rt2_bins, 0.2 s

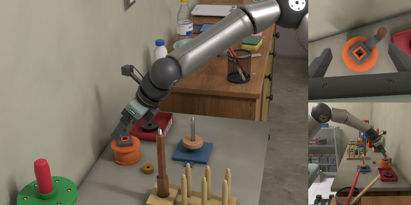R 708 94 868, 57 -13 -81, -21 -98 0, 99. Camera 293 1104 1518, 27 -84 -47, -96 -28 -5

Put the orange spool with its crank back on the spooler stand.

0 130 129 126 128 128 129 27
